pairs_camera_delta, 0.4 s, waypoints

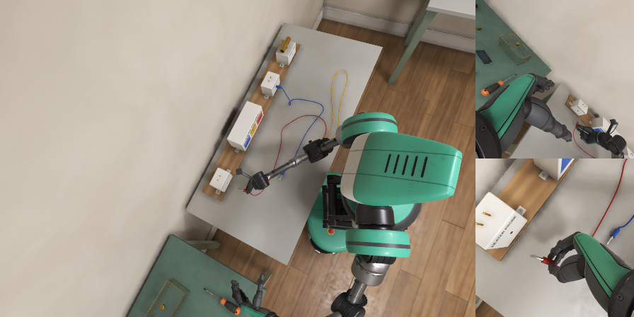R 53 162 1349, -33 69 64, 30 -57 77, 6, tips 14 40 123, 24 61 126, 6 60 124, -10 43 56, -22 42 51. L 36 439 970, -8 -77 63, 86 -37 -34, 96, tips 15 12 123, 21 -106 124, 4 -106 125, -13 -107 122, -28 -104 102. Base. Camera 1402, -20 -29 -94

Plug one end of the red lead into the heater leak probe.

R: position x=-39 y=-11 z=+30 rotation rx=-13.0 ry=+14.8 rz=+6.3 grip=-6 thumb thumb_x=+2 thumb_y=+13 thumb_z=-5 index index_x=-2 index_y=-8 index_z=-2 middle middle_x=+0 middle_y=-5 middle_z=-2 ring ring_x=+0 ring_y=+0 ring_z=+0 little little_x=+1 little_y=+0 little_z=+0 | L: position x=+0 y=+0 z=+0 | base forward=+0 left=+0 turn_left=+0.0
